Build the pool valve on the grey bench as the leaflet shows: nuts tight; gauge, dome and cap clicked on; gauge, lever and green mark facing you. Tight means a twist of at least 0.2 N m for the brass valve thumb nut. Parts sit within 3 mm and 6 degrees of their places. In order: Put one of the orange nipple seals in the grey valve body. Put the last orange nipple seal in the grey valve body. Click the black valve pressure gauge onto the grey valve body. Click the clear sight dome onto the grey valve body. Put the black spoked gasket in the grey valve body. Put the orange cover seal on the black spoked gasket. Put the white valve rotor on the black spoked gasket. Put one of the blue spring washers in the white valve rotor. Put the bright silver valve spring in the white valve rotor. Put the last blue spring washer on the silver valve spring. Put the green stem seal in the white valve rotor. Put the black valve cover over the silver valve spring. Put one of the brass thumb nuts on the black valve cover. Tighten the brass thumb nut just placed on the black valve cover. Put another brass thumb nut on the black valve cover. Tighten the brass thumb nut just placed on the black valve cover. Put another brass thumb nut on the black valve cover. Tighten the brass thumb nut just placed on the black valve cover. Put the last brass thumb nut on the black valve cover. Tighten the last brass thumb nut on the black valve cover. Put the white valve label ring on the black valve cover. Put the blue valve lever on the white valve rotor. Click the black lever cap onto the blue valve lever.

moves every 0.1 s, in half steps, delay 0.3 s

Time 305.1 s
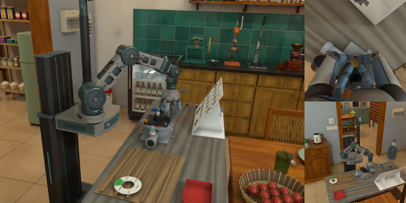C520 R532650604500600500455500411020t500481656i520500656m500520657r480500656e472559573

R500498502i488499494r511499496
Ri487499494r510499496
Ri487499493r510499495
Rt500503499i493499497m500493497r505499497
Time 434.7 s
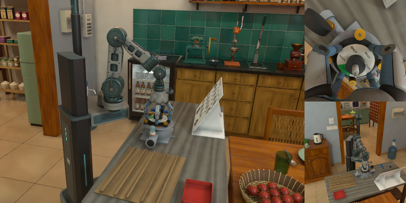C520 R514651593500600500488500401107t500438657i564500658m500564658r438500658e458541595

Rt500496500m500502500
hold
hold
hold
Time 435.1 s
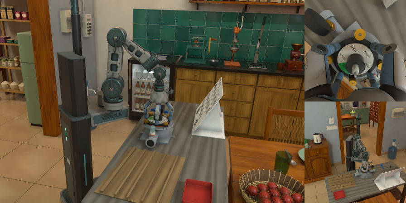C520 R514651593500600500488500401119t500432657i569500658m500570658r432500658e458541595

hold
R500494500
R500488500
R500490500
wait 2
R498484501t500506500i495500500m500495500r505500500
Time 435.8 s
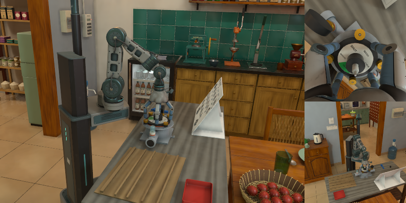C520 R514650593500600500488500401122t500430657i570500658m500570658r430500658e457541595

R499466503500496500500t500512500i489500500m500489500r511500500
R500444507500486500500t500512500m500489500
R500430512498476501500t500512500i489500500m500489500r511500500
R499432522498472501500t500512500i489500500m500488500r511500500
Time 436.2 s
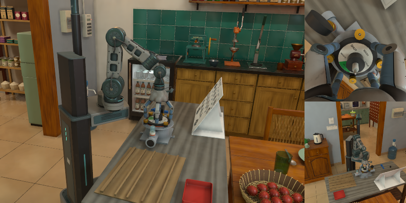C520 R514648593500600500488500401120t500431657i570500658m500570658r431500658e455541595

R501442532500472500500t500512500i489500500m500488500r511500500
R500456547501470502500t500512500i488500500m500488500r512500500
R499468561501466502500t500512500i488500500m500488500r512500500
R500482574500460500500t500505500i487500500m500488500r512500500
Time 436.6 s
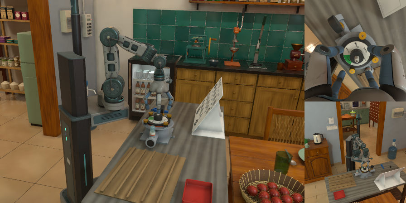C520 R514635596501600499503499400092t500446657i557500658m500557658r443500658e448541596

R499496584498454501500t500505500i494500500m500494500r506500500
R499510592499446503500i494500500m500495500r505500500
R499520596501442502500t500505499i495500498m500495498r506500498
R498530599503438501500t500501500i498500500m500498500r502500500
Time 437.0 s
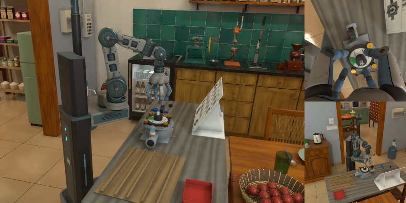C520 R514627608501600500528499404064t500460658i543500658m500543658r457500658e446541595

R498536599502434499500i499500500m500499500r501500500
R498538599500432500500
R497540600500432500500
R497542600501434502500
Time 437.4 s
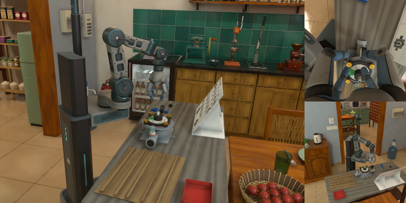C520 R514631628500600499565499424055t500463657i537500657m500537657r463500657e454541597

R498542599503434501500
R500542598503436501500
R497544597502440499500
R499546596502444499500
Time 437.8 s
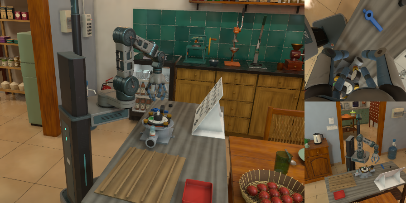C520 R513639647500600499591499459056t500463657i538500658m500538658r462500658e468541606

R500548593502448499500
R500552586502454499500
R498554575502462499500
R499550557502474499500
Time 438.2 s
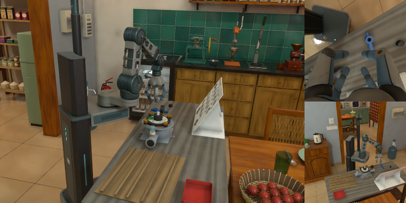C520 R513649670500600499600500509056t500462657i538500658m500538658r462500658e480542623

R501544537502484499500
R500532516502492499500
R501520506
R500510500
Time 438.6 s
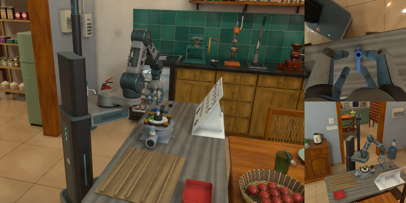C520 R512661686500600499593500537056t500462657i538500658m500538658r462500658e488546641

hold
hold
hold
hold
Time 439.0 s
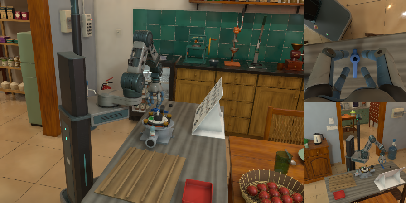C520 R513666689501600500592499540056t500462657i538500658m500538658r462500658e490547645

R505512497501498502500
R510524497
R510534497
R507536496500498500500
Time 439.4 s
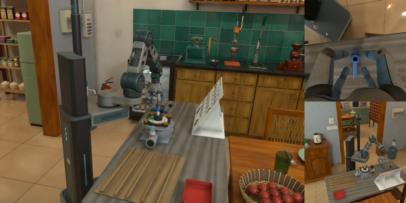C520 R513666689501600500592499540056t500462657i538500658m500538658r462500658e490547645

R503530498
R502518499500500500500
R500508500
hold
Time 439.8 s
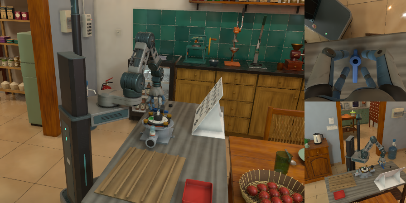C520 R514673688500600500591500542056t500462657i538500658m500538658r462500658e493550649

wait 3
Rt500512500i487500500m500488500r513500500
hold
Rt500512500i487500500m500488500r513500500
Ri495500499r505500499
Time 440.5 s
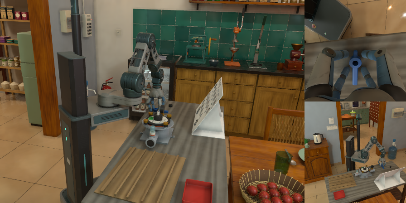C520 R514675688500600500591500541056t500463657i538500658m500538658r463500658e494551650

Rt500506497i490500496m500491496r510500496
Rt500513493i479500489m500480490r520500489
Rt500519490i470500483m500471483r530500483
hold
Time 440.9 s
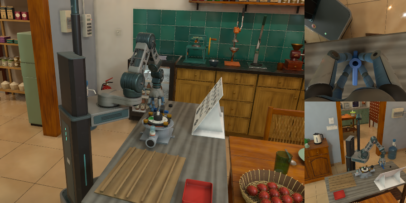C520 R514675688500600500591500541033t500474658i526500658m500527658r474500658e494551650

R500492500r528500484
R500478500
R500464500
R500456500
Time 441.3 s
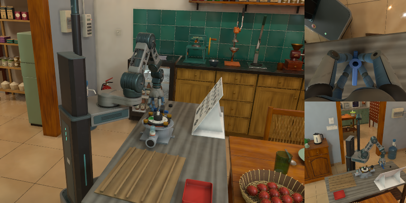C520 R514675688500600500591500541030t500476656i524500657m500525657r476500657e494551650

R500464500
R500482500
hold
hold
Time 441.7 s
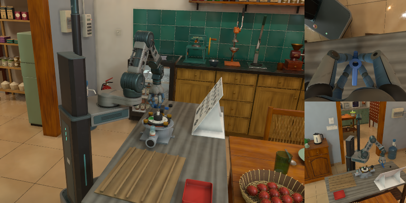C520 R514667688500600500591500541030t500476656i524500657m500525657r476500657e492548646

hold
R500484500500502500500
R501466497500506500500
R500450488500518500500
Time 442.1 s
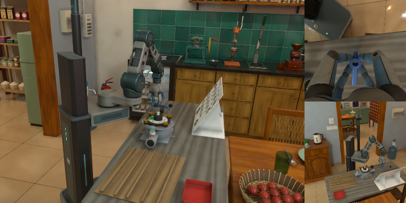C520 R514666688500600500591500541030t500476656i524500657m500525657r476500657e491547645

R500442477500532500500
R500438461500546500500
R500440442498558501500
R500444426498572501500
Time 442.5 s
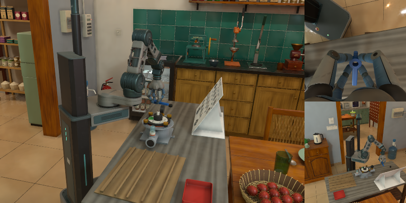C520 R514659687500600500593500536030t500476656i524500657m500525657r476500657e489545640

R501450416498582501500
R501458411500588500500
R501466411500588500500
R499470412498588501500
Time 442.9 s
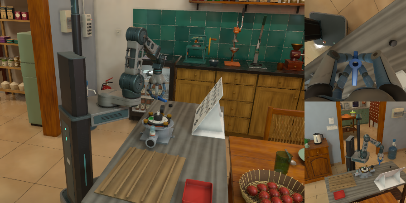C520 R514645673500600500599500487030t500476656i524500657m500525657r476500657e481541625

R500474414498588501500
R500478414498590501500
R500480414498590501500
R500480414498588501500e453502465
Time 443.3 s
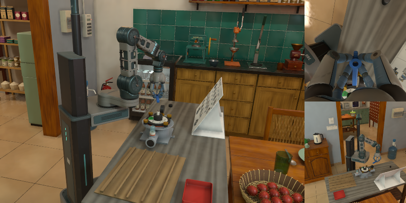C520 R514638654500600501571500429030t500476656i524500657m500525657r476500657e470541609

R500480414500588500500e454500469
R500480409500588500500
R500478407498588501500
R501480404498588501500
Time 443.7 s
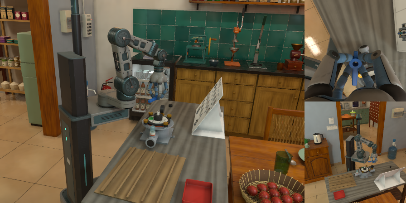C520 R514634636500600500512500401030t500476656i524500657m500525657r476500657e459541600

R501480400498584501500
R501482400498574501500
R501484408497562499500
R501490423497546499500
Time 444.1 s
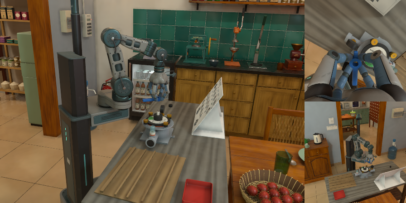C520 R514629615500600501449501414030t500476656i524500657m500525657r476500657e449542597

R499496440499530498500
R501504462500514500500
R500508481
hold
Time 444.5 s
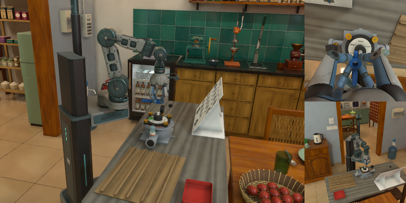C520 R514626597500600501419500442030t500476656i524500657m500525657r476500657e445542599

hold
R500500500
hold
hold
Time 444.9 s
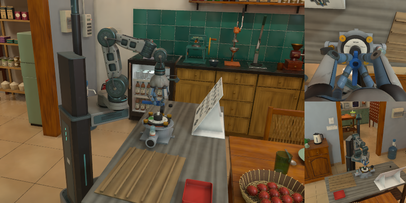C520 R514628593500600501416500445030t500476656i524500657m500525657r476500657e446541599

hold
R501504502498498501500
R503512501498496501500
R503522501
R500532500
R500538500
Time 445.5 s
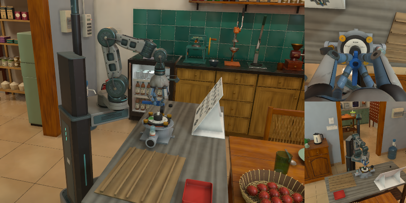C520 R514628593500600500417500444030t500476656i524500657m500525657r476500657e446541599

R500538500
R498530501
R498518501499500498500t500516492m500472484r527500485
R498508501
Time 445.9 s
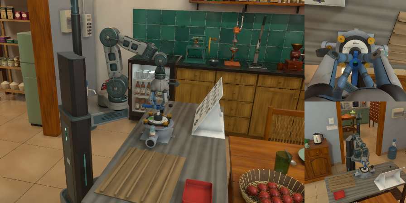C520 R515634593500600500418500443030t500476656i524500657m500525657r476500657e449541599

Re500500493
hold
R500500500
hold
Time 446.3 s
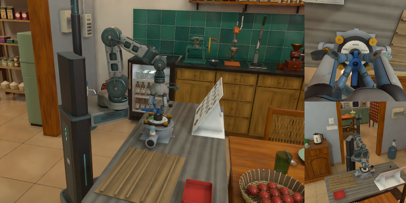C520 R515639593500600499418500443030t500476656i524500657m500525657r476500657e451541599

hold
hold
R500504500
R500512500
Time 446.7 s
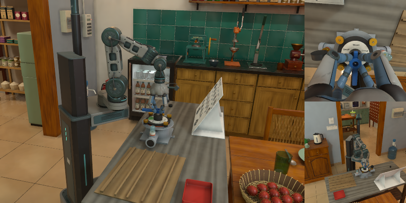C520 R515639593500600499418500443030t500476656i524500657m500525657r476500657e451541598

R500518500
R500516500
R500510500
hold
hold
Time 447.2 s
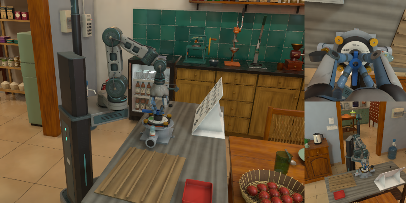C520 R515641593500600499418500443030t500476656i524500657m500525657r476500657e452541598

Rt500512495i478500489m500478489r521500490
Rt500504498i492500497m500492497r507500497
Rt500499500i501500500m500501500r499500500
Rt500497500i503500500m500503500r497500500
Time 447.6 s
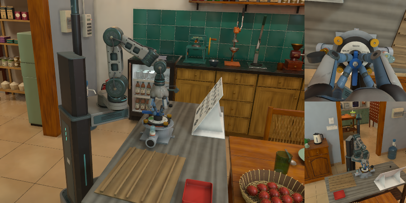C520 R515643593500600499418500443030t500476656i524500657m500525657r476500657e453541598

Rt500495500i505500500m500505500r495500500
Rt500490500i510500500m500509500r490500500
Rt500492501
Ri506500500r494500500
Ri502500500
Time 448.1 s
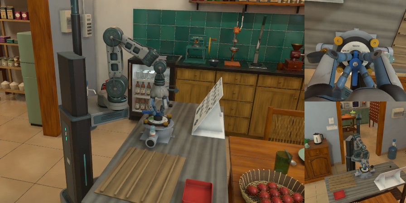C520 R515643593500600499418500443036t500473656i528500657m500528657r473500657e453541598

hold
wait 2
R500484500
R501468502500498500500
R503454512500494500500
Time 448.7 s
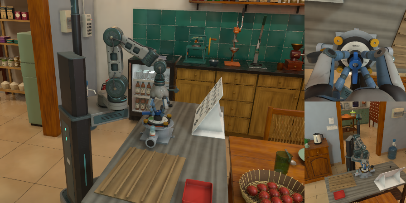C520 R515643593500600499418500443052t500465657i536500657m500536657r464500657e453541598

R507448524500492500500
R510454541501490502500
R512466556501488502500
R518480573500484500500
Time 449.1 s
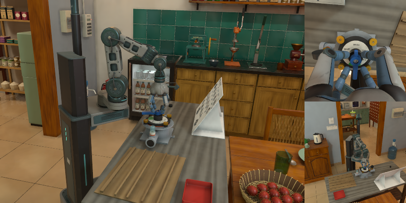C520 R515637594500600499419500442052t500465657i536500657m500536657r464500657e449541598

R520492588500480500500
R523504601501476502500
R525514604501474502500
R525520604500472500500
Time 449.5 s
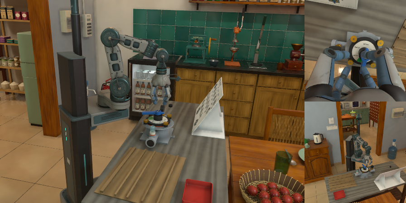C520 R518629606501600499424500435052t500465657i536500657m500536657r464500657e449542599

R525524604502470499500
R524528602502470499500
R524530602502470499500
R524528602502468499500
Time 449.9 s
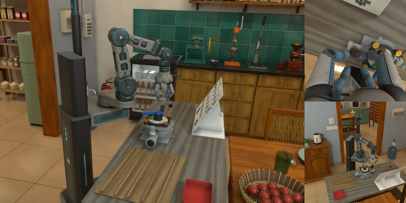C520 R523631627500600499438499422052t500465657i536500657m500536657r464500657e460541602

R524528602502468499500
R524530602500468500500e566508563
R524530602500468500500
R523528601503470501500
